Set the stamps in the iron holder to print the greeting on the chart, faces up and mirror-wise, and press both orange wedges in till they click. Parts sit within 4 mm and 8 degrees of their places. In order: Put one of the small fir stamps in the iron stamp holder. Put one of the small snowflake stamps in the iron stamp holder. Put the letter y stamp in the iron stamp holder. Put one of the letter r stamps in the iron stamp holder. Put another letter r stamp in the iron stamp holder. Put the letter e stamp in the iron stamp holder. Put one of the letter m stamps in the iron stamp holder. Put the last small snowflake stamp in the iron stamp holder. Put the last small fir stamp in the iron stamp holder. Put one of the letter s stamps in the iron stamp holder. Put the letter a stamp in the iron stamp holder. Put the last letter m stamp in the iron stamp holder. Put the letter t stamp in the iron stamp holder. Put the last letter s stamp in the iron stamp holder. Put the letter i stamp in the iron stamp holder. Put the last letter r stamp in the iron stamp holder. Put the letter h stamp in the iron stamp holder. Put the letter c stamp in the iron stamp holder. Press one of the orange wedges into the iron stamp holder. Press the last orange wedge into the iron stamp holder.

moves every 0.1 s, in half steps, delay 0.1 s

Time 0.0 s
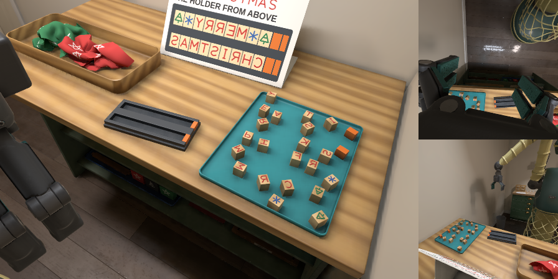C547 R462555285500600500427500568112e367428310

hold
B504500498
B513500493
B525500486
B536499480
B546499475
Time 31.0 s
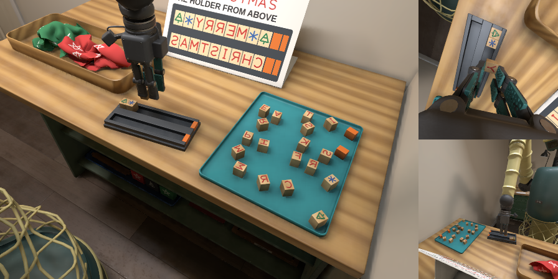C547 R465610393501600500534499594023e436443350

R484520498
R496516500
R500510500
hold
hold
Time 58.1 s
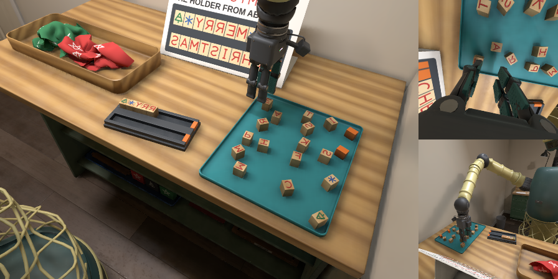C547 R536609398500600500441500419040e500488302

R502422502492500488540e472446506
R502412504488500484540e462436520
R506416506486500482531e460440528
R512440508488500486500
R516466512492500492500
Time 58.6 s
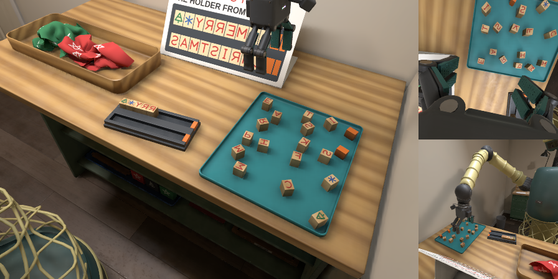C547 R537589399514599491441501419112e491474306

R518490512494500496500
R514502512
R506508508498500498500
R502506502
R500504500
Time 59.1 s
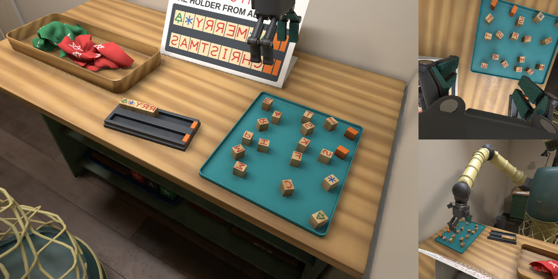C547 R541588401516598488441499419112e491474311

hold
hold
hold
R496498508502500500460
R492500516502500502460
R492516516504500506460
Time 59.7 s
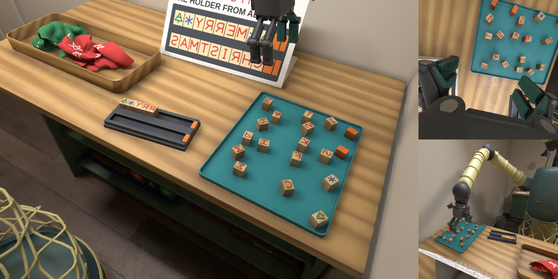C547 R540588402516598489441500419100e491474312

R494538512506498508460
R496564506510496514465e534552484
R496578504514496518500e542566476
R498576502512496516500e536562480
R498560502510498512500e526550486
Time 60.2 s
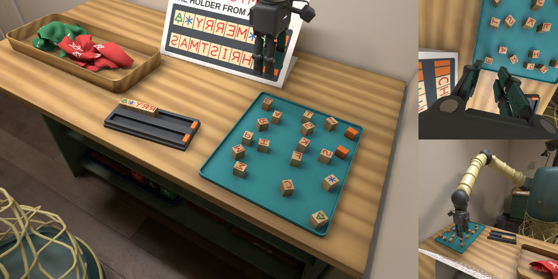C547 R539603405504600497443500418035e499488309

R498542500e516532492
R498526500
R498514500
R498510500
hold
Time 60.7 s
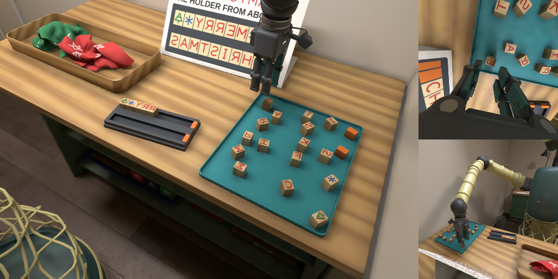C547 R539612405500600500443500418035e501493309

hold
hold
R500512500500498500500
R500524500
R500532500
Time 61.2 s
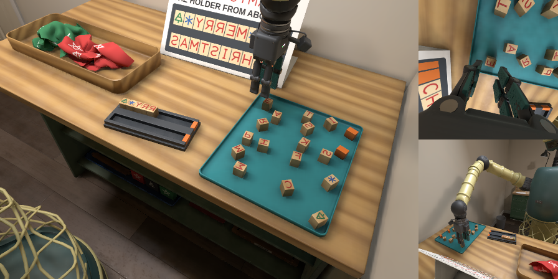C547 R539615405500600500444500417035e502495310

R500532500
R500528500
R500522500
R500514500
R500506500500500500483
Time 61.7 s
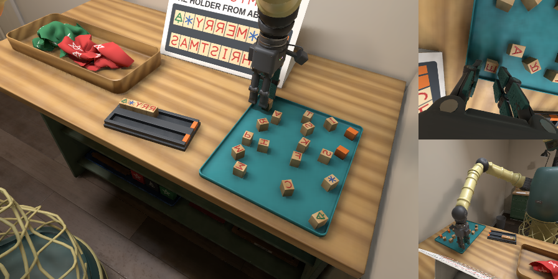C547 R539623405500600500444500417035e502498312

R500502500
R498502500
hold
hold
R500502500500500500494
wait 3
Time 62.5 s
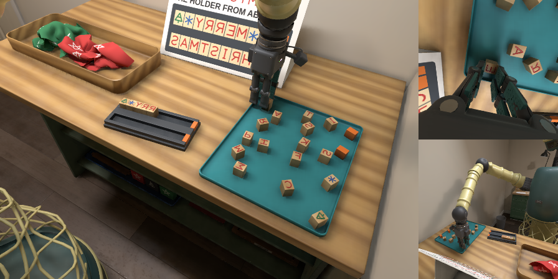C547 R539623405500600500444500417023e502498312

R500486500
R498470500e498488486
R492452500500510500500
R484448496500524500500
R466456492500542500500
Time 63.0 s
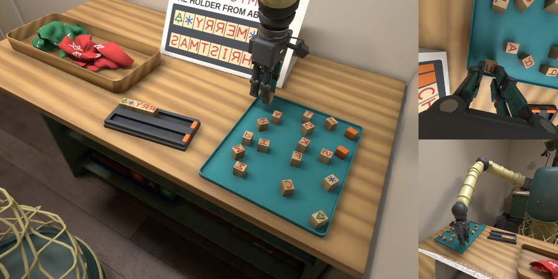C547 R537614404500600500437500422023e501492309

R450470488500556500500
R444480485500566500500e472444504
R446486486500570502500
R448492486498570502500
R450494486498570502500
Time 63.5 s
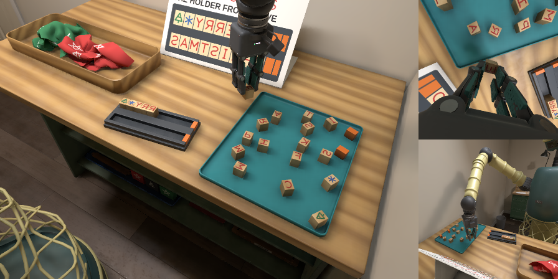C547 R523609401500600500404500474023e492476311

R452496488500570500500
R456496488500568500500
R456498488500568500500e460458530
R456498490498570500500e458460532
R456498488498570500500e452460538
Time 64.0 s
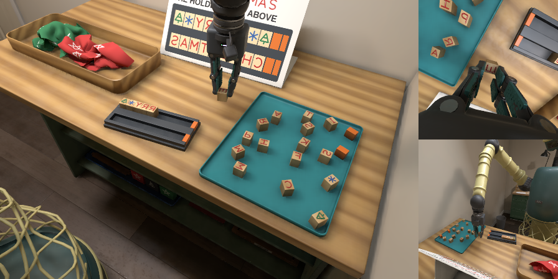C547 R510608397500600500408500540023e480463320

R456498488500570500500
R456498490500570500500
R456498488500570502500
R454500488500570502500
R452500488500570500500
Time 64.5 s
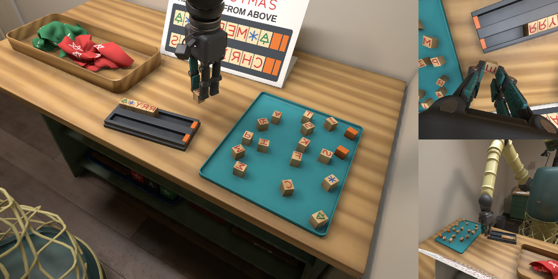C547 R498608394500600500454499589023e465453331

R450500488498568500500
R448498486498568500500
R444500483500568500500
R442502483500564500500e446480530
R448506486500552500500e458488526
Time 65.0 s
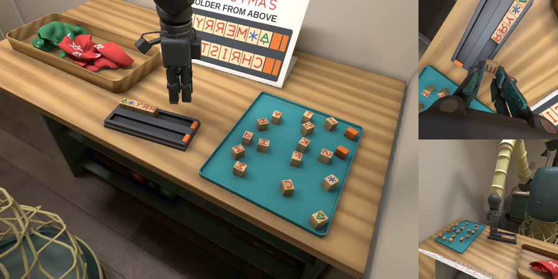C547 R483608390501600500517500599023e447446343

R456510488500538502500e468494524
R472516492500522502500e484502520
R488518496500508500500e500510514
R496516500500502500500
R498510500
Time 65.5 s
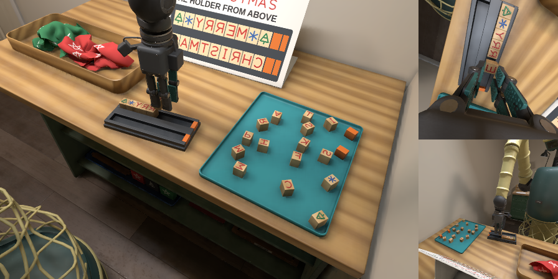C547 R477613388500600500536500593023e443446348

hold
hold
R500500500
hold
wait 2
R500508500
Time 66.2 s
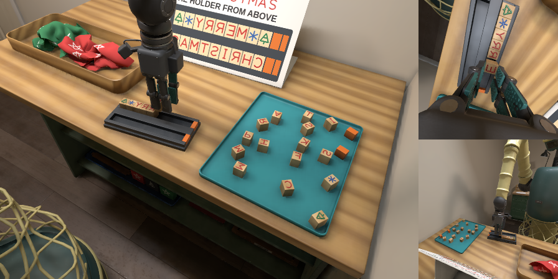C547 R477613388500600500536500593023e444447348

R500518500
R500524500
R500522500
R498520500
R496516502
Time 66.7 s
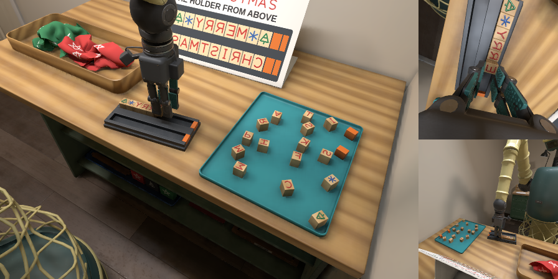C547 R477618388500600500536500593023e446451351

R496512502
R498510500
R498506500
hold
hold
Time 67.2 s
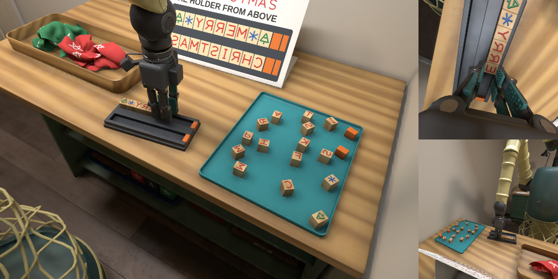C547 R476621388500600500536500593023e447452353

R498500500500500500512
R498496500
R500484500
R504468498500496500500
R516452482500482500500
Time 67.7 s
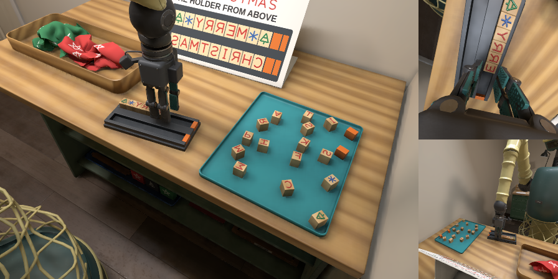C547 R476618388500600500535500594035e445450351

R534444462500466500500
R555454442500448502500
R567470429500434502500
R571486427500428500500e573500389
R569494429500426500500
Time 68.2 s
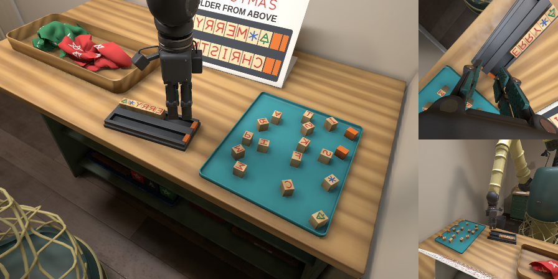C547 R491607372500600501484499599035e458444324

R567496431498426500500
R567500431498428498500
R571502429500428498500
R573504427500432500500
R565510433500446500500e547538396
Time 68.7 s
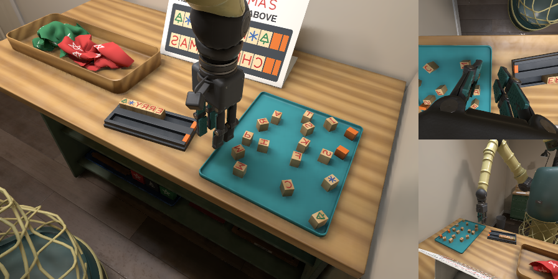C547 R511607352499600500424499565035e475451293

R551516444500460500500e537534424
R528520468498478498500e522524468
R512522490498492498500e514516500
R502516500
R500510500
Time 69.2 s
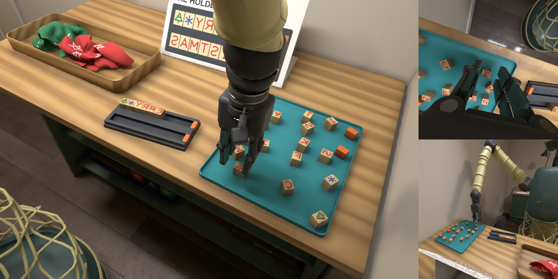C547 R518612344500600500413500549035e482458283

hold
hold
hold
R498510500
R500522498
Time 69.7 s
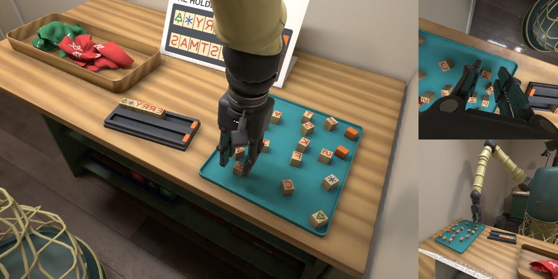C547 R518614343500600500413500549035e482458284

R500530500
R500532500
R498528500
R498520502
R498514500
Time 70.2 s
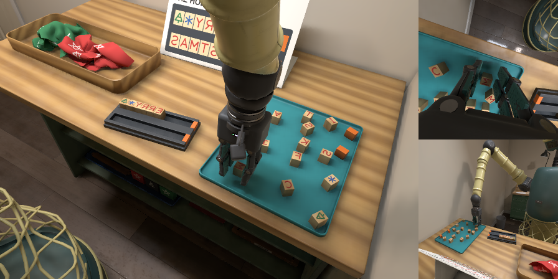C547 R518622343500600500413500549035e486462289

R500508500500500500483
hold
R500500502
hold
R498500500
R498500500500500500494
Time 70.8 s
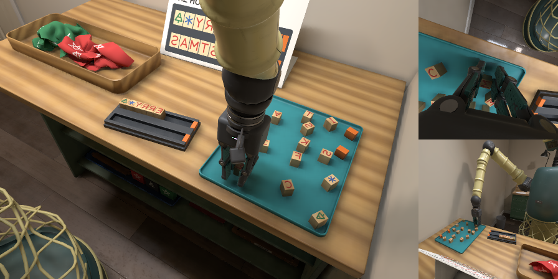C547 R518623343500600500413500549023e486463289

hold
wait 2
R500486500
R500470502
R494454506500494500500
R486448512500482500500e482478466
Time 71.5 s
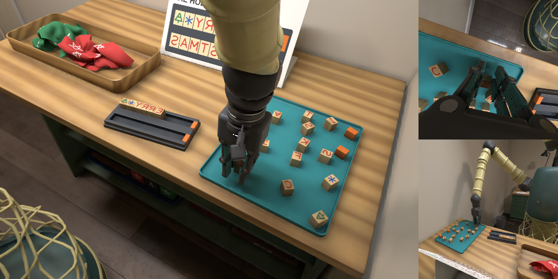C547 R518618344500600500413500549023e483459286

R474454530500466500500e488484476
R462468546500452500500e494494494
R453482556500440500500
R451490558500434500500
R454492554500432500500
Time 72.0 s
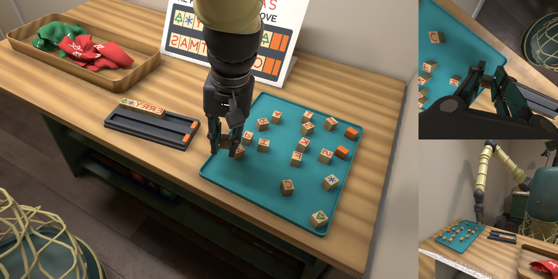C547 R509609354500600500400500508023e482458285

R456496552500432502500e518520502
R458498550500432502500
R458500550502432502500
R456500552502432500500
R454500554502432500500e516522522
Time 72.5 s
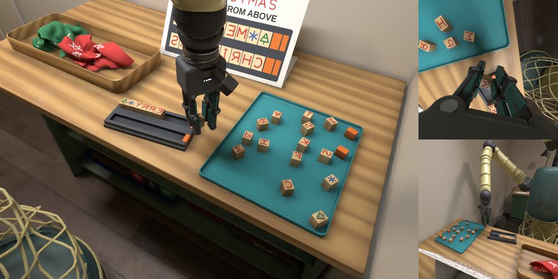C547 R497608369500600500417500445023e486462289

R451500558500434500500e518524526
R451504558500440502500
R456508552502452502500
R462512544502464500500
R476516526500480500500
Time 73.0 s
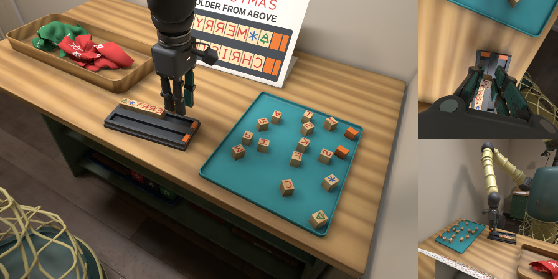C547 R484610383500600500458500409023e489468299

R490518510500492500500
R498514502
R500510500
hold
hold
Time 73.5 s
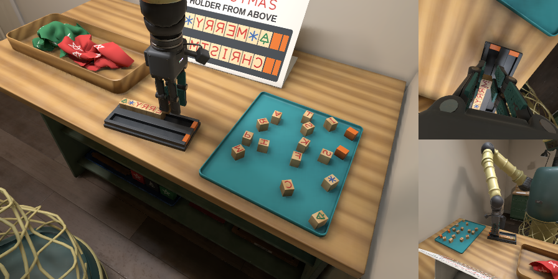C547 R482613386500600500465500407023e489469303

hold
hold
hold
R498508500
R498518498500502500500
R498522498
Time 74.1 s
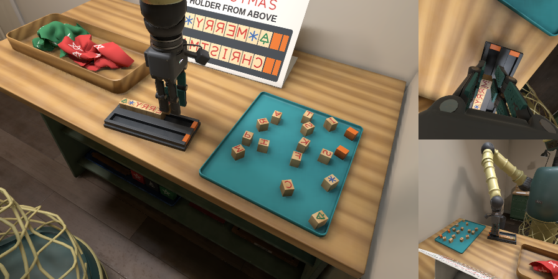C547 R482615386500600500464500407023e490470304

R498522500
R498520502e508516508
R496516502e506512506
R496512500e502506508
R496508500e500502506
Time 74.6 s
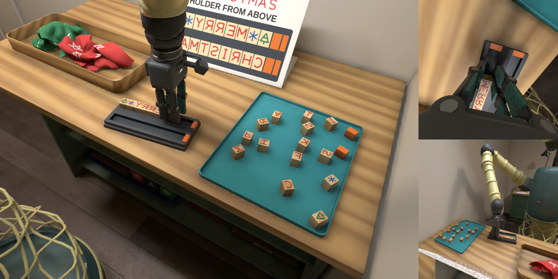C547 R481620386500600500463500407023e491473307

R498506500e500502504
hold
hold
hold
R498500500500500500512
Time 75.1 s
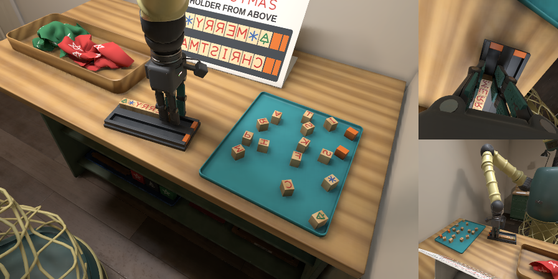C547 R481621386500600500463500407023e491473307

R498496500
R500482500
R504468500
R518452490498504498500
R540440478496510494500
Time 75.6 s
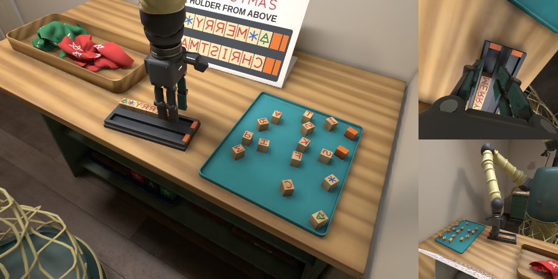C547 R483615385501600499462500407035e489469303

R572448461496516490500e486468448
R596466447494520486500e490478452
R611482439490524484500e492484468
R615492437488526484500e492488486
R615496439486528482500e492490500
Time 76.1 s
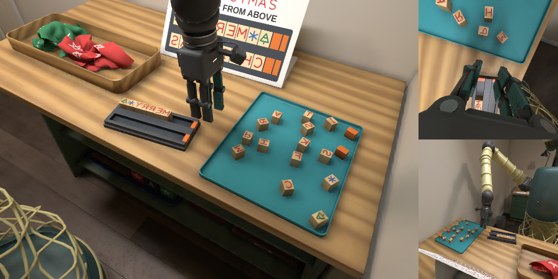C547 R509606370512599492445500417035e486464292

R615498437486530480500e494494512
R615500437484530480500e498500518
R615500437484530482500e504506524
R615500437482530484500e508514526
R615498437482528486500e514520524
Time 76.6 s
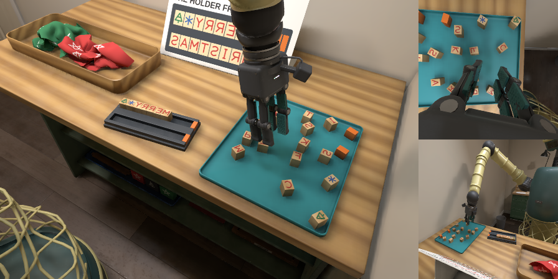C547 R540605353522594473423500436035e487465295

R613500439484524488500e518528520
R607504441486520488500e520532516
R588508451490514492500
R566510463492510494500
R538516478
